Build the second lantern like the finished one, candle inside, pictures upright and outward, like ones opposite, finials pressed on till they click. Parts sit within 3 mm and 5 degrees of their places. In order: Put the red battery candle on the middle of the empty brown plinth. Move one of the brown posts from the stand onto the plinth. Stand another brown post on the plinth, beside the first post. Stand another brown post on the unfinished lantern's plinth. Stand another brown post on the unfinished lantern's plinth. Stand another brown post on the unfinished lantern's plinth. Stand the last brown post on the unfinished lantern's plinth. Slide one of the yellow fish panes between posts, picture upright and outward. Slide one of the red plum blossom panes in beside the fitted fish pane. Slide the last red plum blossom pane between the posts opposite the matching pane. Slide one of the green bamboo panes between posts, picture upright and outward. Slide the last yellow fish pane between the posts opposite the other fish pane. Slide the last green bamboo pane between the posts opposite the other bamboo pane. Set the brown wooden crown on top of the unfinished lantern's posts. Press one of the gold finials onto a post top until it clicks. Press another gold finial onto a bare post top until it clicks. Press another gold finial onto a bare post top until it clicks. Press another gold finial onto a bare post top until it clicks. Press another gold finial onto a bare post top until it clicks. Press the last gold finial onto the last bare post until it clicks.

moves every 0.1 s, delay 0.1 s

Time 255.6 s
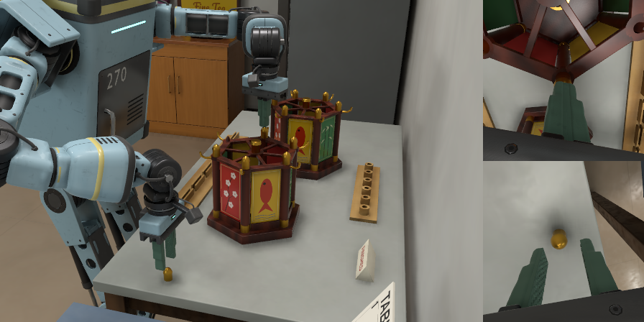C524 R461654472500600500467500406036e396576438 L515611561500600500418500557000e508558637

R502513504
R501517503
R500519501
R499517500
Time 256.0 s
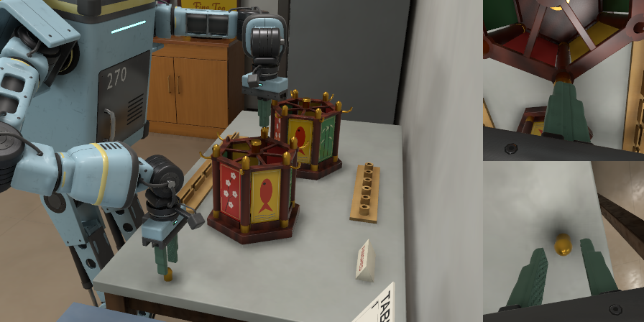C524 R462660473500600500467500406036e398579439 L515611561500600500418500557000e508558637

R500514500
R500508501
hold
hold
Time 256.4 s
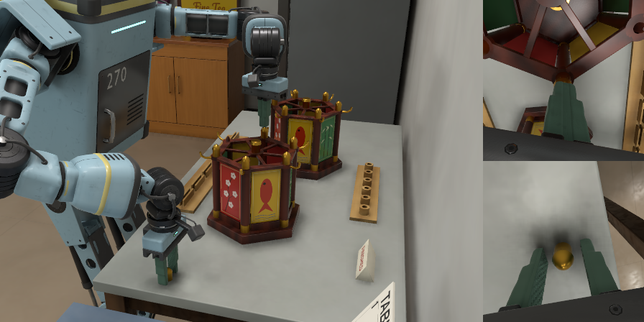C524 R462664474500600500467500406036e398581440 L515611561500600500418500557000e508558637

R500500499500500500464 L500500500500500500536
hold
R500500500
hold
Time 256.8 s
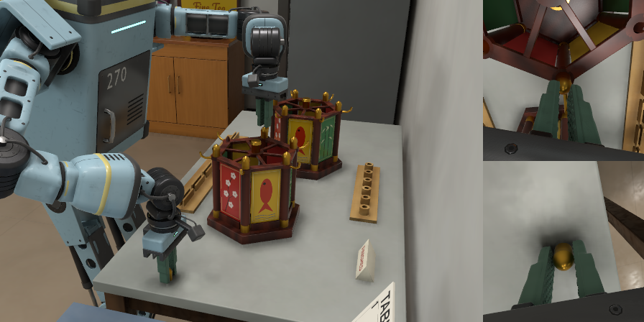C524 R462664473500600500467500406020e398581440 L515611561500600500418500557018e508558637

hold
hold
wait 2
R500494500 L499485505500497500500
R501486502 L498472513500493500500
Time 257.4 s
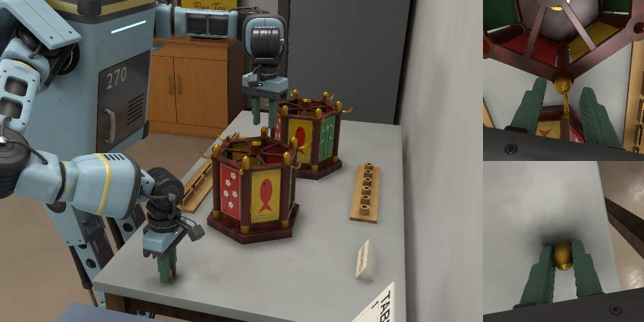C524 R462664474500600500467500406019e398581440 L515611561500600500418500557036e508558637

R504471510 L497475530499489500500e499486530
R507459520 L496489547500486500500e497493546
R512453529 L496495559500483500500e492498557
R515455536500501501500 L495498564500482500500e487500562
